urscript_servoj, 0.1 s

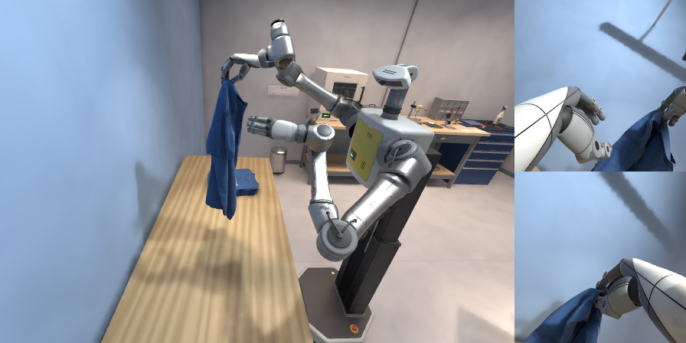R joints 108 42 -54 84 -136 99 -116, 714 -49 800, 49 -12 -87, 84 -20 50, 0, tips 19 52 131, 26 68 136, 6 63 134, -11 60 132. L joints 49 42 -39 140 -6 -83 132, 604 95 697, 68 -71 -16, -73 -63 -28, 42, tips 14 -22 134, 25 -80 136, 6 -80 135, -11 -80 131. Torso joints 939. Base. Camera 666 902 963, -8 -86 -50, -100 5 7
servoj([1.8898, 0.7340, -0.9484, 1.4679, -2.3694, 1.7256, -2.0179]) # right
rq_move(255) # right
set_thumb([0.019, 0.052, 0.131]) # right
set_index([0.026, 0.068, 0.136]) # right
set_middle([0.006, 0.063, 0.134]) # right
set_ring([-0.011, 0.060, 0.132]) # right
servoj([0.8552, 0.7329, -0.6766, 2.4502, -0.1087, -1.4568, 2.3050]) # left
rq_move(152) # left
set_thumb([0.014, -0.022, 0.134]) # left
set_index([0.025, -0.080, 0.136]) # left
set_middle([0.006, -0.080, 0.135]) # left
set_ring([-0.011, -0.080, 0.131]) # left
set_torso([0.939])
set_base([0.000, 0.000, 0.0000])

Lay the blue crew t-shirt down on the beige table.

servoj([1.9209, 0.7140, -0.9898, 1.4298, -2.3769, 1.7353, -1.9858]) # right
set_thumb([0.021, 0.074, 0.119]) # right
set_index([0.022, 0.048, 0.128]) # right
set_middle([0.006, 0.056, 0.131]) # right
servoj([0.9087, 0.5989, -0.7028, 2.3939, -0.1902, -1.5841, 2.3762]) # left
rq_move(153) # left
set_base([0.000, 0.000, -0.0004])
